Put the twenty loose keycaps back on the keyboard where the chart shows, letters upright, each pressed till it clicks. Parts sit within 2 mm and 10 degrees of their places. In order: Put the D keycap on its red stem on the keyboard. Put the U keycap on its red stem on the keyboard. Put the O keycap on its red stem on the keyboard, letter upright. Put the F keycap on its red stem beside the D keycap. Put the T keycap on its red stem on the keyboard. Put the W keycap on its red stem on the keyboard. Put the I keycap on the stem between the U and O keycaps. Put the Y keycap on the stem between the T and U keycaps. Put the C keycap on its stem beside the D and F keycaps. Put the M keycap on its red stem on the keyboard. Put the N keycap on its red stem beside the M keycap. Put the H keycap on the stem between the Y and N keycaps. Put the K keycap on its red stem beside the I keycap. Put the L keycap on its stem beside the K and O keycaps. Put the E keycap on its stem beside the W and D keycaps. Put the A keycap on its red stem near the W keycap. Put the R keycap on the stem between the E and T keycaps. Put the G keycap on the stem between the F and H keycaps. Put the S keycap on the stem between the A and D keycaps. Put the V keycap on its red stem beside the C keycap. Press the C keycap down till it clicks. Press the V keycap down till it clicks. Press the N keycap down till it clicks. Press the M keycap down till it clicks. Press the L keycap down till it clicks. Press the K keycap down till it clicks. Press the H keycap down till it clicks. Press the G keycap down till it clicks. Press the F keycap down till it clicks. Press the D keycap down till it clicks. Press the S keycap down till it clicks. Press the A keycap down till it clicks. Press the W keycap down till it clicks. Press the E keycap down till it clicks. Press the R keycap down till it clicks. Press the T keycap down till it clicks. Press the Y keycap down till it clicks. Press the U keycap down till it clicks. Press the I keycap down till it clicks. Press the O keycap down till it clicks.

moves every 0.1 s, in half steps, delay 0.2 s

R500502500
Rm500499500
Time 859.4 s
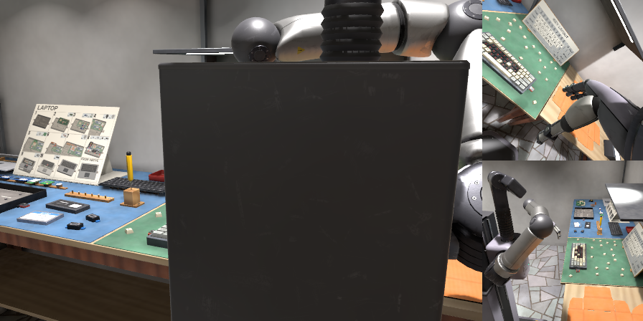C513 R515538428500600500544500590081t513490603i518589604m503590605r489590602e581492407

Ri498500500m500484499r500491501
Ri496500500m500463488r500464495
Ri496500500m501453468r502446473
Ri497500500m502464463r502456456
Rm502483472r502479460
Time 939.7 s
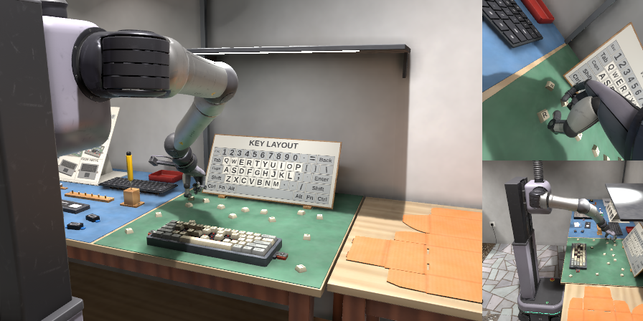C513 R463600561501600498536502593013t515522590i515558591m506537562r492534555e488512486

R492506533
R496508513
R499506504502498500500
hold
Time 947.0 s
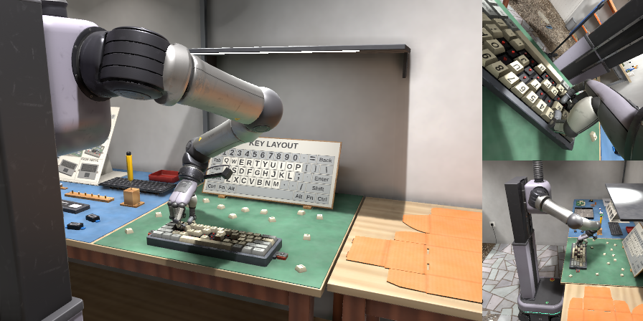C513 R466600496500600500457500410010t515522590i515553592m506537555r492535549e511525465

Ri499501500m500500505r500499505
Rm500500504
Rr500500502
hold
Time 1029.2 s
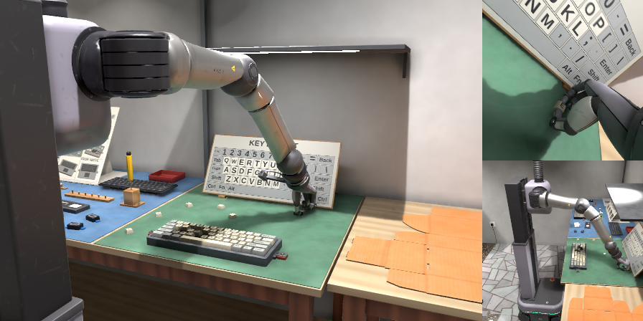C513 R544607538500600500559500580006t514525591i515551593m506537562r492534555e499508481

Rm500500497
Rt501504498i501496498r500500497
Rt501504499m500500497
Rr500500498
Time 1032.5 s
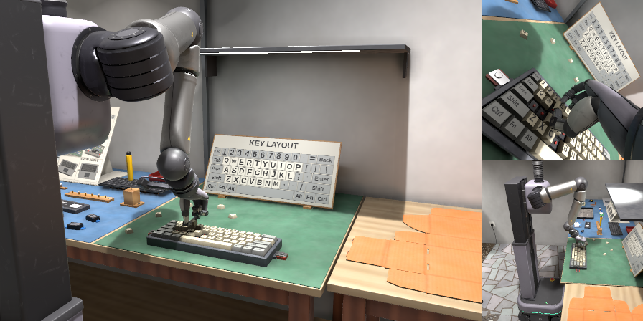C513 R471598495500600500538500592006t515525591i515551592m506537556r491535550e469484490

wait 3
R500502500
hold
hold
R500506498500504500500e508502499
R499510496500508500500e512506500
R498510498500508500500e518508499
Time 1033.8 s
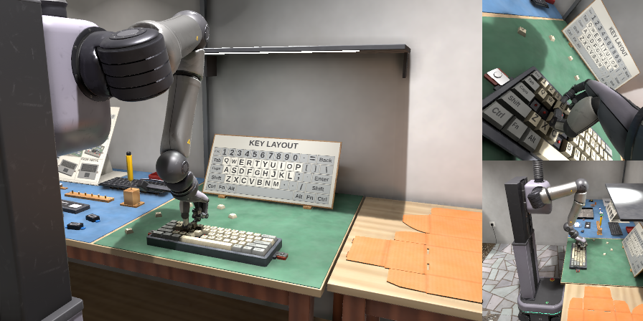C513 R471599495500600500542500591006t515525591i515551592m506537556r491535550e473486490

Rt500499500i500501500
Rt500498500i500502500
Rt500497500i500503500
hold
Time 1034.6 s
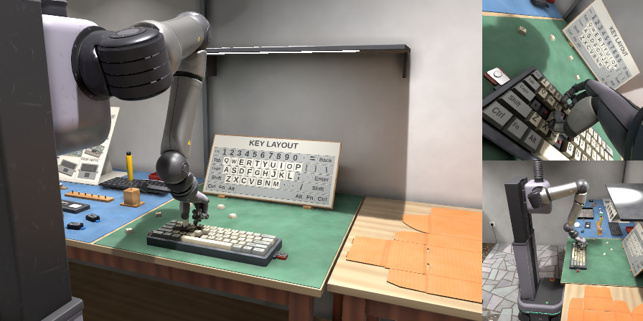C513 R471599495500600500542500591010t514523591i515555592m506537558r491534552e474486490

hold
hold
R498496498
R496490499t500499500i500502500r501500501
R481486503500490498500e505480495
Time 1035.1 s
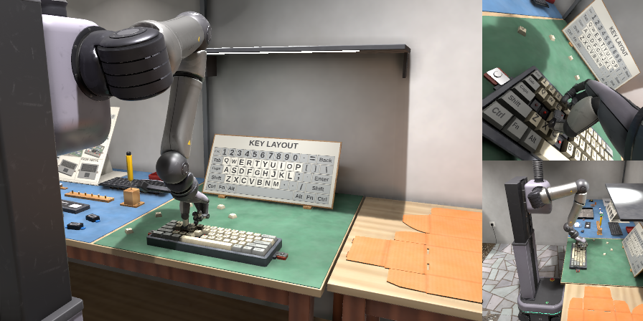C513 R471599495500600500542500591010t515523591i514556592m506537562r491534555e474486490

R460486508498476498500e507482493
R428490516498454500500e505488495
R401492524500434500500e494490499
R373496530500416500500e490496500
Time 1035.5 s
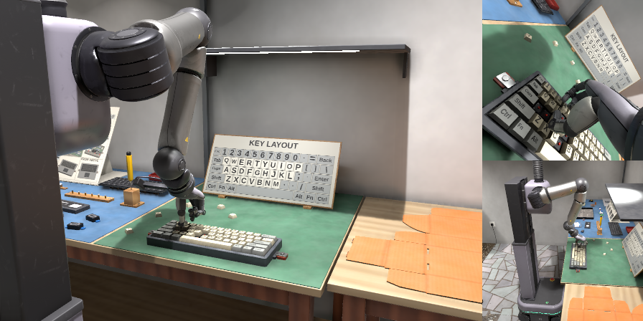C513 R466597496501600500531500595012t515522591i514558592m506537562r492534556e474483489

R359500531500406500500e491502503
R357506531500406502500e495510503
R367512529500412502500e497518506
R392518525500428502500e493524507
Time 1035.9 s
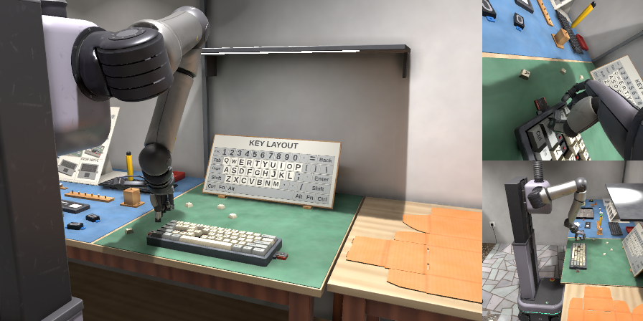C513 R444596501501600500482501598012t515522591i514558592m506537562r492534556e472484489

R420522519500446502500e487524508
R454522511502468502500e491522507
R477518504e497518504
Re500506502
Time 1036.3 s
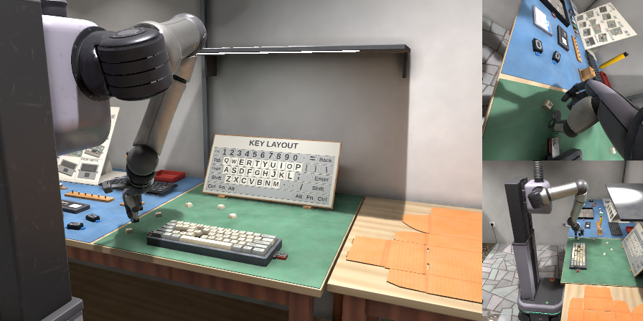C513 R430599504501600500451501587012t515522591i514558592m506537562r492534556e471487490

R498506500500500500500
hold
hold
hold
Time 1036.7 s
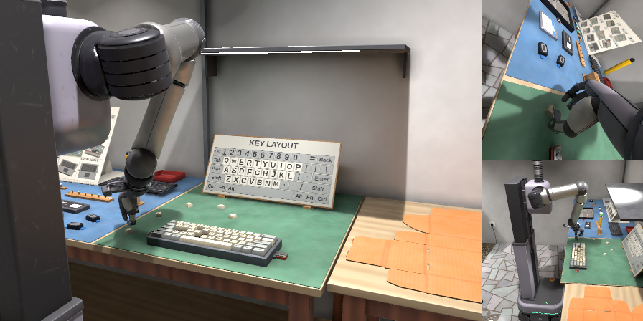C513 R428601505500600500448500585012t515522591i514558592m506537562r492534556e470489491

R500512498
R500522498500498500500
R500530498e514530502
R500530500e520532501
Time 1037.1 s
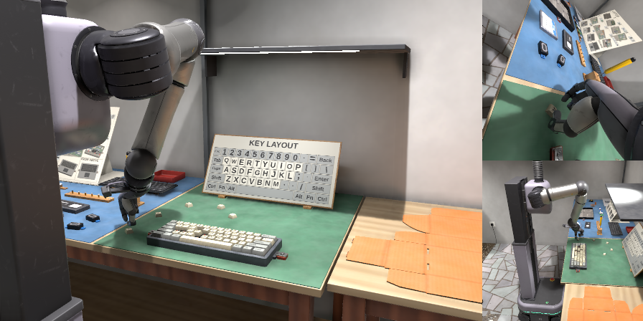C513 R428601505500600500448500585012t515522591i514558592m506537562r492534556e470489491

R500528500e518530501
R500522500t500504500i500495500e518526499
Rt500505500
Ri501494500
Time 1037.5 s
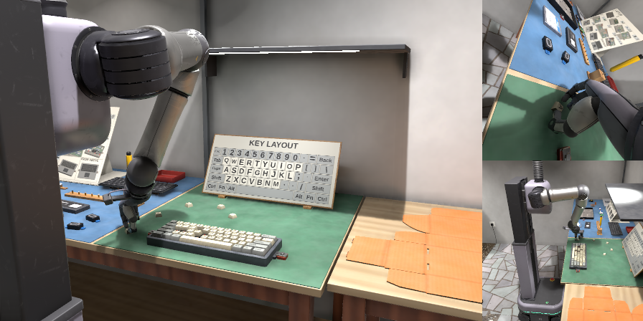C513 R429606505500600500447500585011t515523591i514557592m506537562r492534556e473496491

Ri501494500
Rt500498500i501497500
Rt500499499i500498499r500500499
Rt500501498i500498498m500500497r500500497
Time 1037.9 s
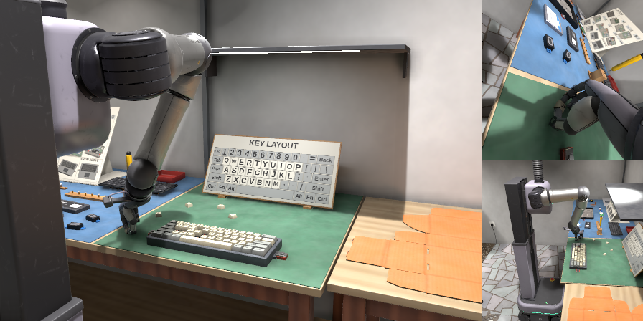C513 R429607505500600500447500585006t515526591i515552593m506537562r492534556e474497491

Rt500503498i500497498
Rt500504499
Rm500500497r500500498
Rr500500498
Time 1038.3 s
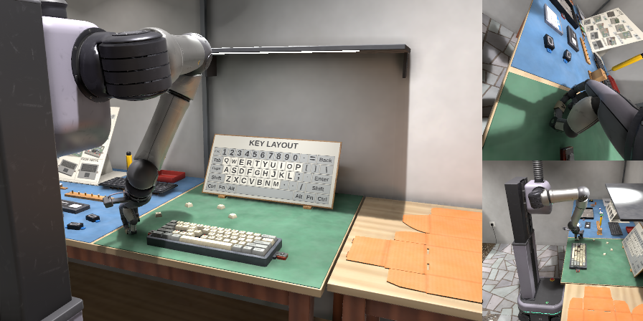C513 R429607505500600500447500585006t515525590i515551592m506537560r492534553e474497491

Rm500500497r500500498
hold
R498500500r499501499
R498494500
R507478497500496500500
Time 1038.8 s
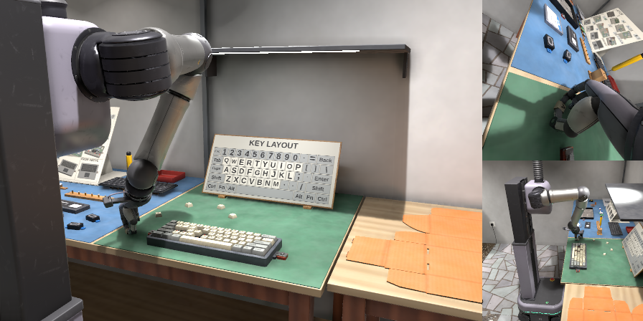C513 R429607505500600500447500585006t514525590i515551592m506537556r492534551e474497491

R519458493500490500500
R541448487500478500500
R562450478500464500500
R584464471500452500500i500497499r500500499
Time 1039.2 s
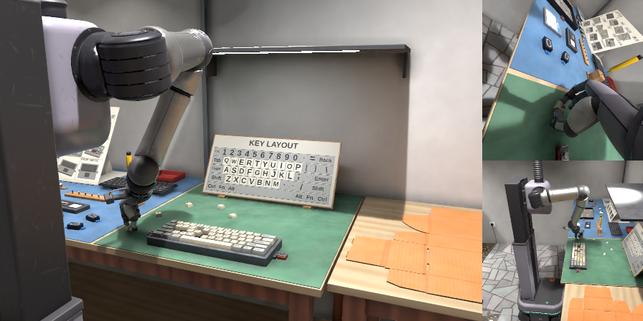C513 R430602504500600500444500583006t514525590i515551592m506537556r491535550e477491490

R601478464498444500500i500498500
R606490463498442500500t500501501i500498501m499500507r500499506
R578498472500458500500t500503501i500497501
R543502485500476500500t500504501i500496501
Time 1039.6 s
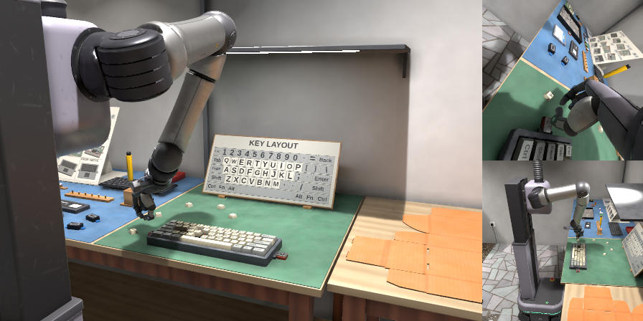C513 R442596500500600500427500568001t515529589i516548590m506537556r491535549e490486484

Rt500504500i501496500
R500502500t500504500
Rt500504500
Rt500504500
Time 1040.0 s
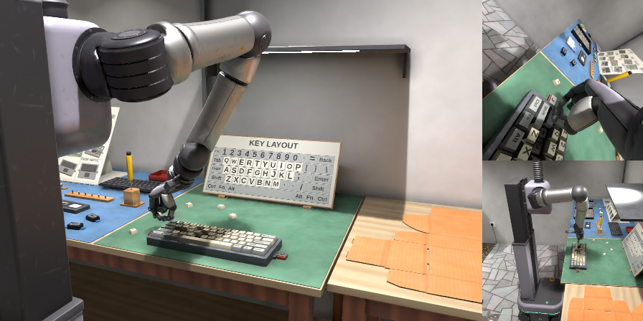C513 R452596497500600500415500553000t515532590i516544592m505536563r491534556e505487474

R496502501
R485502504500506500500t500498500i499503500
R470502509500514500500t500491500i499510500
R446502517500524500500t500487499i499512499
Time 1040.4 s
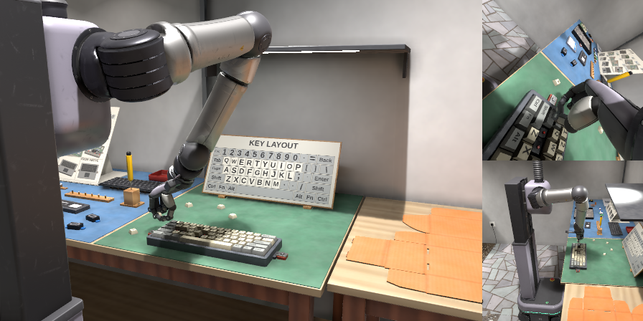C513 R452596497500600500415500553000t514535591i516544592m505537563r491534556e505487474

R427502524500534498500t500489500i499510500
R413506526500540498500t500494500i499505500
R415514524500540498500i499502500
R430522519500534500500
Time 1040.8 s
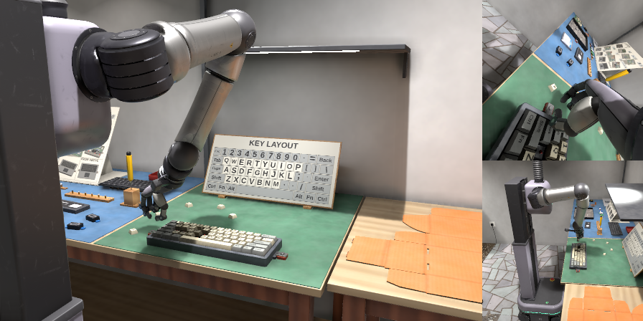C513 R445596499499600500422500563009t514524590i515555592m505537563r491534556e495486481

R451526514502524500500
R474522508
R488516502
hold
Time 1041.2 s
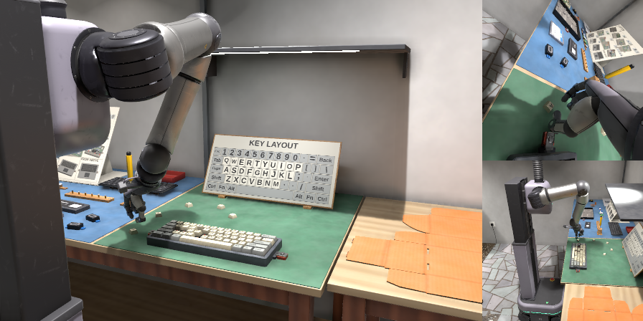C513 R432599503500600500437500578012t514522591i514557592m505537563r491534556e477488489

hold
hold
R500502500
hold
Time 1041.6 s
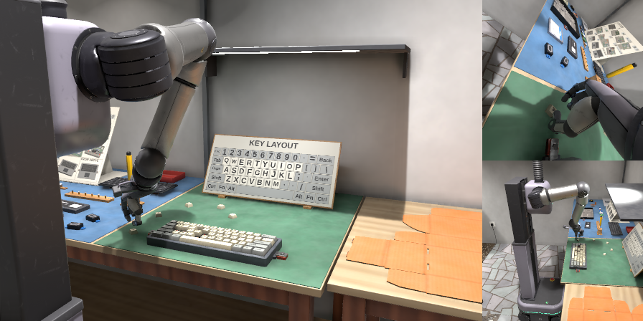C513 R431600503500600500438500578012t514522591i514557592m505537563r491534556e476489490

hold
R500512500
R498522500
R498530500
R500532500500502500500
R500528500
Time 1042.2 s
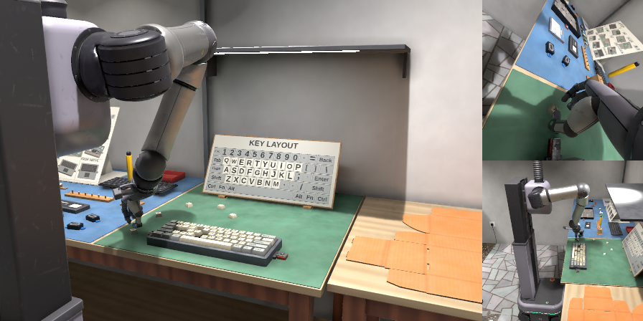C513 R431603504500600500438500578012t514522591i514557592m505537563r491534556e476492490

R500522500t500504500i500496500
Rt500505500i500495500
hold
R498504500i501495500
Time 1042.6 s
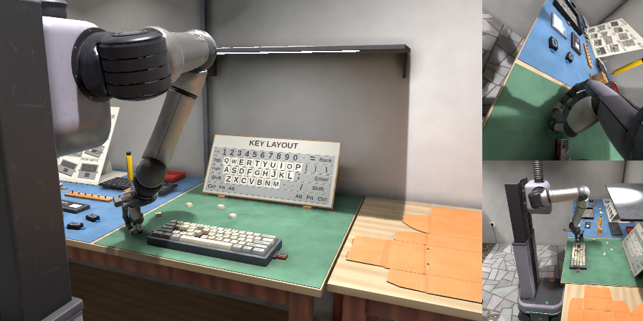C513 R431606504500600500439500579010t514523591i514556592m505537563r491534556e476495490

Ri501495500
Rt500497499i500499499
Rt500500498i500498498m500500499r500500499
Rt500501498i500498498m501500497r500500497
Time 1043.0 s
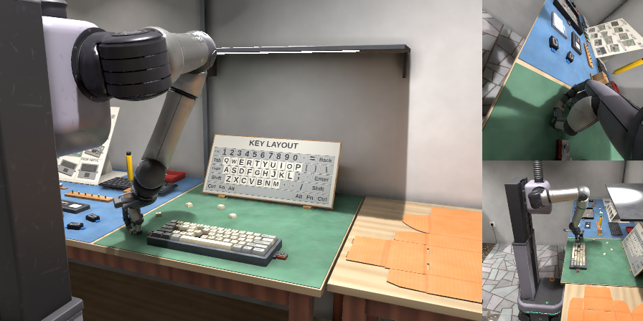C513 R431607504500600500439500579006t514525591i515551592m505536563r491534556e476496491

Rt500503499i500497499
Rm500500497
Rm500500497r500500498
Ri501496499r500500498
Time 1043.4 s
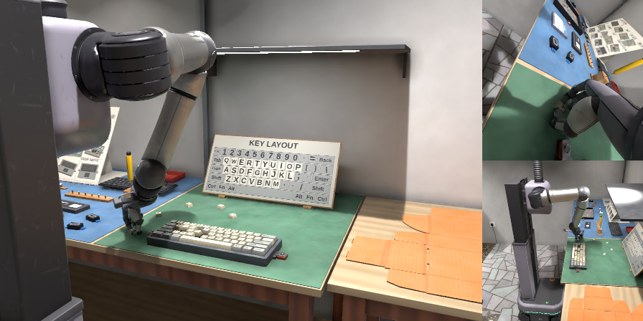C513 R431607504500600500439500579006t514525590i515551591m506537560r491534553e476496491

Rm500500497r500500498
Rr500501498
hold
R500500498
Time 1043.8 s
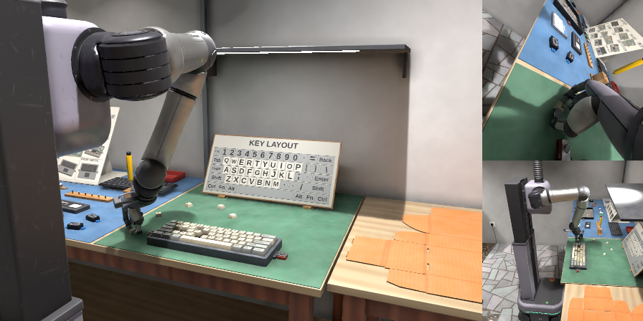C513 R431607504500600500439500579006t514525590i515551592m505537556r491534551e476496491

R500494498
R507478497500496500500
R517456495500490500500
R536446488500480500500
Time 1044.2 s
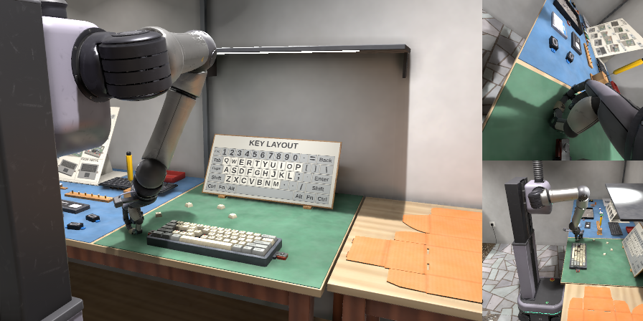C513 R432606503500600500438500579006t514525590i515551592m505537556r491535550e476494490

R556450479500470500500
R578466472500462500500
R592480469498454500500
R597492467498452500500
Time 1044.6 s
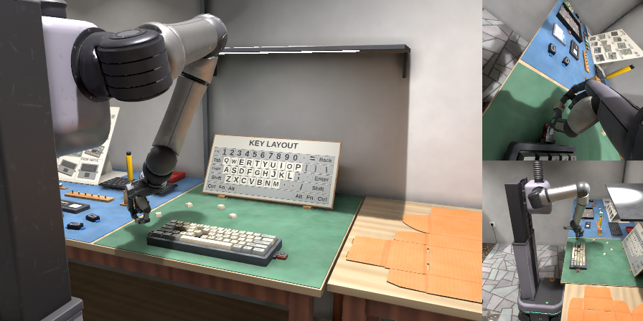C513 R438598501500600500429500571006t514525590i515551592m505537556r491535550e483487487

R595498467500452500500
R582504471500458500500
R566508479500468498500
R547512486500478498500
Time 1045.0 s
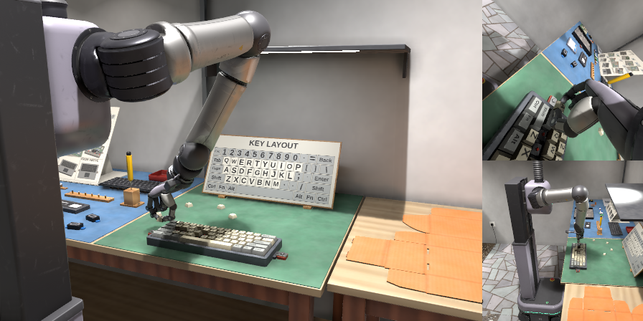C513 R455596496499600500412499547006t514525590i516550592m505537556r491535550e511490469

R526514492
hold
hold
hold
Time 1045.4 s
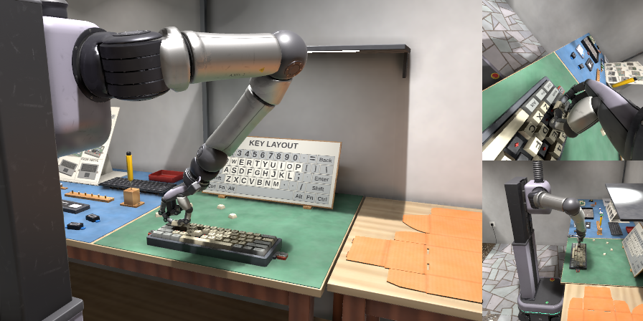C513 R461598494500600500408500538006t514525590i516550592m505537556r491535550e521499457

hold
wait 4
R496502501
hold
hold
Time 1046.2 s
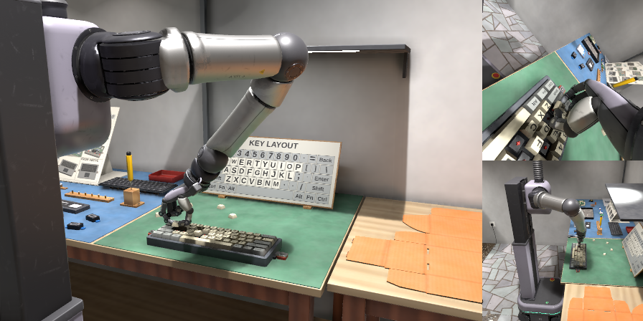C513 R461598494500600500408500538006t514525590i515550592m505537556r491535550e521499456

hold
hold
R498506500500508498500
R498510502500514498500
R500512502
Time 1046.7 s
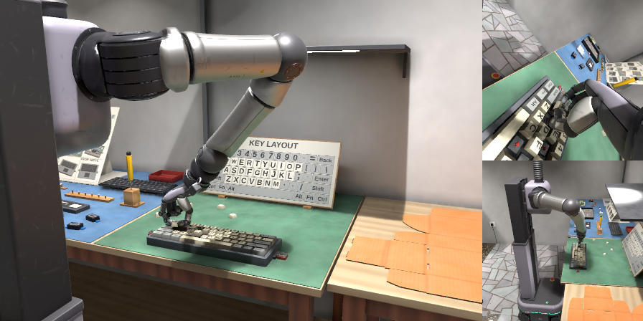C513 R461598494500600500408500539006t514525590i515550592m505537556r491535550e521498458

R500512502t501503499
R500510500
Rt501502499i500498498
Rt500501500i500499500
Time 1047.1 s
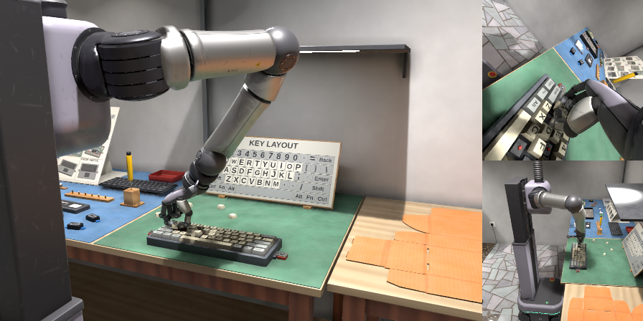C513 R461600494500600500410500544006t515525591i516550592m505537556r491535550e518496462

Rt499499500i500501500
Rt499498500i500502500
Rt499496501i500503500
Rt500498500i500504500
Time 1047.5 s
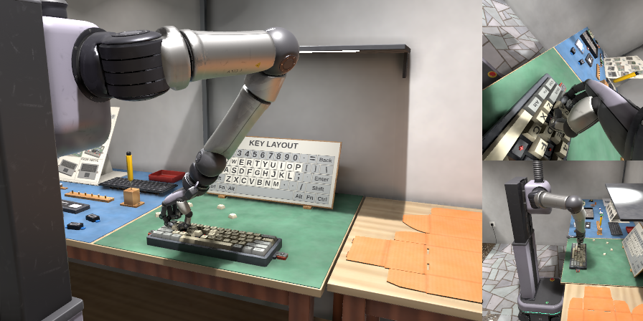C513 R461600494500600500410500544007t514524591i515551592m505537556r491535550e518496462

Rt500500499i499503500m500500503r500499503
Rt500501499m500500505r500499504
Rt500501500m500500505r500499504
Rr500500503
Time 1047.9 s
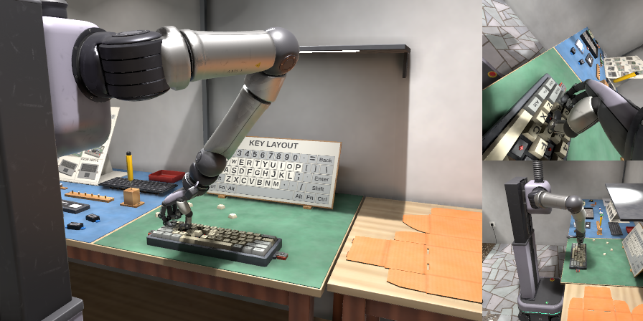C513 R461600494500600500410500544010t514522590i515555592m505536558r491534552e518496462

Rm500500502
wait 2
R498494500
R498488502500502500500t500499500i500502500
R497484516500504500500
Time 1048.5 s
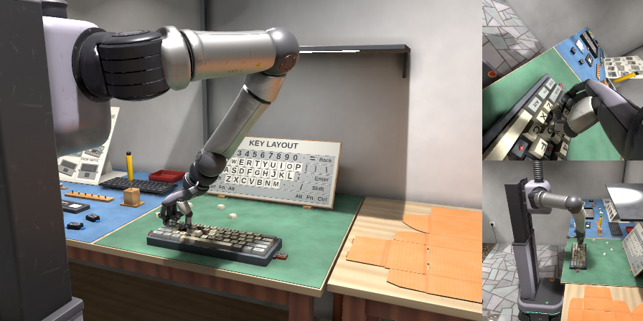C513 R461600494500600500410500544010t514523591i514555592m505536562r491534555e518496462

R498484534500506500500
R499488565500512500500
R499492589500518500500
R497496613500522500500
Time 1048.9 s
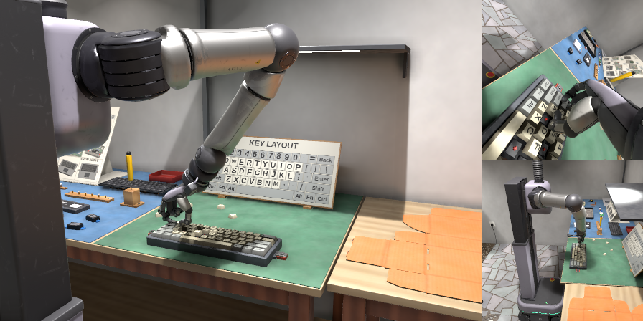C513 R461597497500600500411500546012t514522591i514557592m505536562r491534555e518495462

R497500627500524500500
R496504635500526500500
R497508639502526500500
R497514639502526500500
